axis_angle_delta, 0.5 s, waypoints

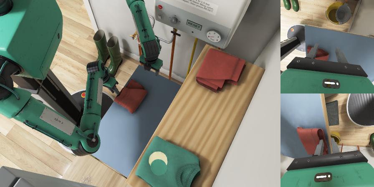R 350 17 939, 34 -12 -93, -88 30 -36, 26. L 531 146 1003, -1 1 -100, 94 -33 -1, 60. Base. Camera 671 -475 2142, -14 38 -91, 98 21 -6

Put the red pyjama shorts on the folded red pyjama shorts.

right position: -1.6 -0.6 1.6; rotation: 0.32 0.95 0.00 12.3; gripper: 3.4
base: 0.0 0.0 0.0
